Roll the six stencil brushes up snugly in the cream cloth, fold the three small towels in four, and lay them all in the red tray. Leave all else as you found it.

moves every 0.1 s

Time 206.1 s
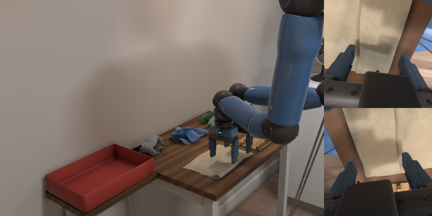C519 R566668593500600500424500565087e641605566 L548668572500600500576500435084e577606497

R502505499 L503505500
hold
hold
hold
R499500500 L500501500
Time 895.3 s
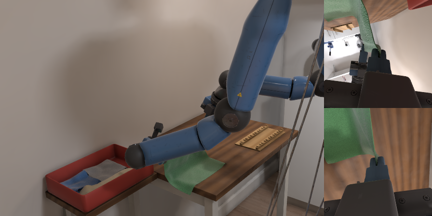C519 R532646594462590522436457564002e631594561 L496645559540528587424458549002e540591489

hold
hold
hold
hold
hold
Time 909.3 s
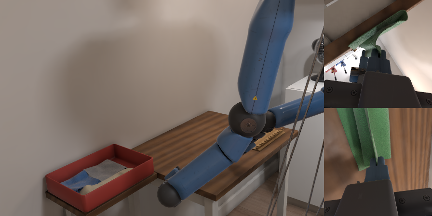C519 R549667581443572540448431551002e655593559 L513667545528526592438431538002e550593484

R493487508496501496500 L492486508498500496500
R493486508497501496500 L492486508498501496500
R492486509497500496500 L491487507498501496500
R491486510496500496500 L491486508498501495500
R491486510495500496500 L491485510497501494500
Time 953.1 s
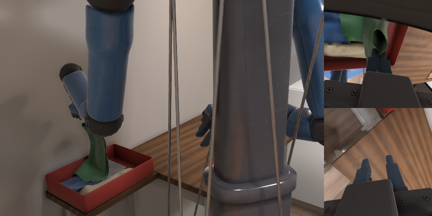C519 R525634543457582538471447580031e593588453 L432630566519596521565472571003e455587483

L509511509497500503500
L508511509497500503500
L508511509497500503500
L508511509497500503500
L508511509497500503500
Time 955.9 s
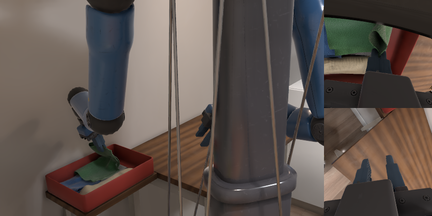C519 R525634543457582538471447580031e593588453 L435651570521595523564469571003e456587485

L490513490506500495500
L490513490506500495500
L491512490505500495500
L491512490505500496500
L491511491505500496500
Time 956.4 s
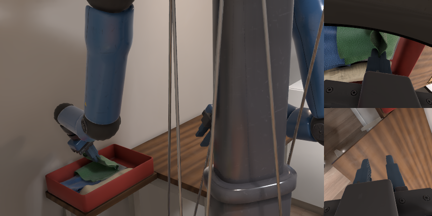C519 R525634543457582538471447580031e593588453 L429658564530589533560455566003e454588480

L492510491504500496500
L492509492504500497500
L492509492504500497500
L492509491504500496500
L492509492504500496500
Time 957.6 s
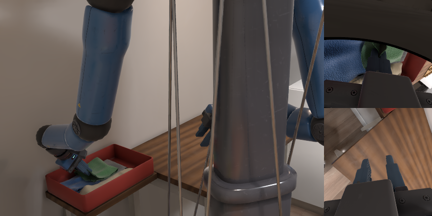C519 R525634543457582538471447580031e593588453 L422667557539581543554442561003e448588477

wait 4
L499501499
L499501499501500500510
L499500500501500500505
L501499501500500500509
L502498502
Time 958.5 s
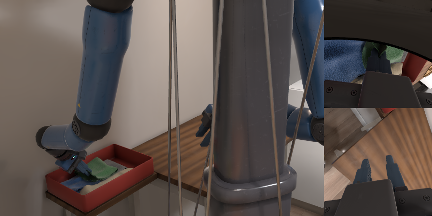C519 R525634543457582538471447580031e593588453 L422667557539581543555442560006e448588477

L502498502500500500512
L502497502
L502497501
L499497498
L495496495
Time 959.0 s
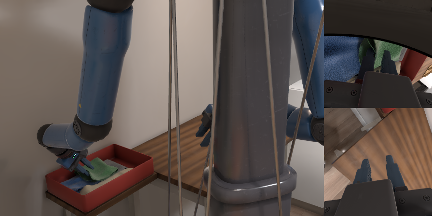C519 R525634543457582538471447580031e593588453 L423666558539581543555442560018e449588477

L492495492
L491494491
L492494492
L494493493499500500504
L498488495496500503500
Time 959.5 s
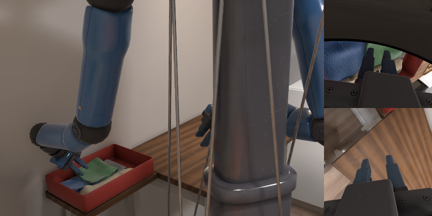C519 R525634543457582538471447580031e593588453 L419663554539581543554442560018e449589475

L503483497493500506508
L506479497492500508500
L507476498492500508504
L508476497491500508500
L508476497491500508504
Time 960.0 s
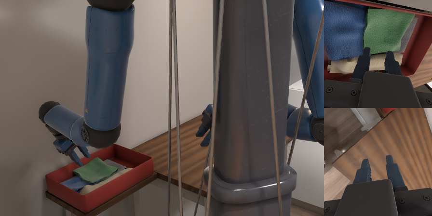C519 R525634543457582538471447580031e593588453 L421652552528591532561458567030e455591472

L510478498492500506500
L511479500494500505504
L512479501494500505500
L513478500494500505504
L514478500494500505500
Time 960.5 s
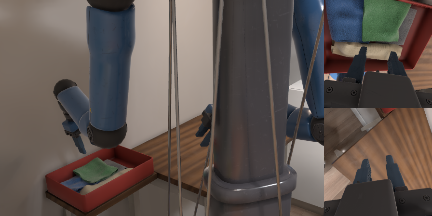C519 R525634543457582538471447580031e593588453 L427639551516597518565476572042e459591473

L515479501494500505503
L515479501494500505500
L514480501494500505500
L508488501
hold
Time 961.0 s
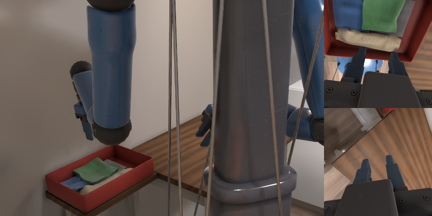C519 R525634543457582538471447580031e593588453 L434629552507599509566489574045e461590476

hold
hold
hold
hold
hold
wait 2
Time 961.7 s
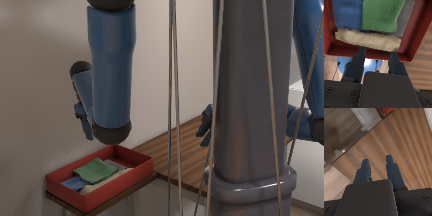C519 R525634543457582538471447580031e593588453 L434629552507599508566489574045e461590476

hold
R500500500500500500512 L507498488500501502510
R500500500500500500525 L514497477501501503520
L517497473502501503500
R501499499500500500534 L516496473502501504530
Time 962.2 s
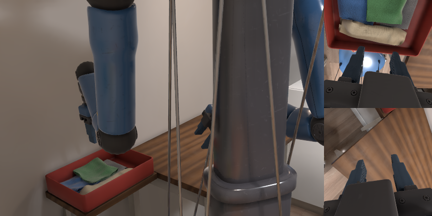C519 R525634543457582538471447580056e593588453 L440628543503599510568490573057e465593467

L516496473501501504500
R500500500500500500518 L516497473501501503520
L515497474502501503500
R500500500500500500512 L515497474502501503510
L516497474501501503500
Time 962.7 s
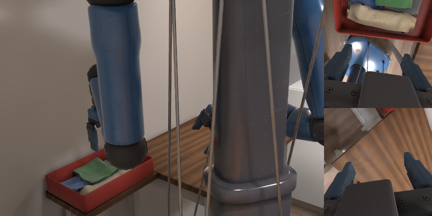C519 R525634543457582538471447580094e593588453 L449626528497599514570492571094e472594450

L515497476501501503500
L509498485
hold
L500500500
R499500501
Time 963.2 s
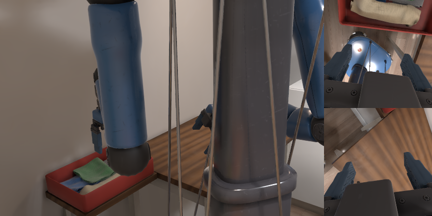C519 R525634543457582538471447580094e593588453 L452625523495599515570493571094e474594441

hold
hold
hold
hold
hold
hold
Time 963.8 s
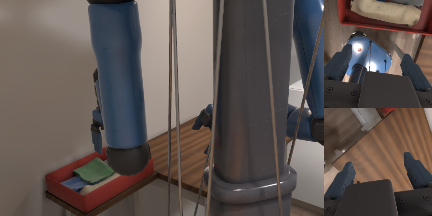C519 R525634543457582538471447580094e593588453 L452625523495599514570493571094e474594441

hold
hold
hold
hold
hold
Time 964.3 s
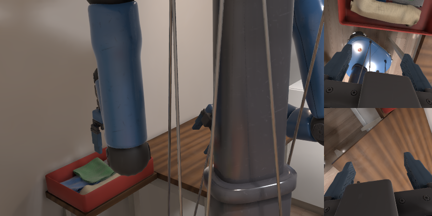C519 R525634543457582538471447580094e593588453 L452625523495599514570493571094e474594442

hold
hold
hold
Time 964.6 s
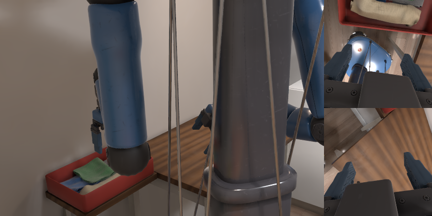C519 R525634543457582538471447580094e593588453 L452625523495599514570493571094e474594442

hold
hold
hold
hold
hold
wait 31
done
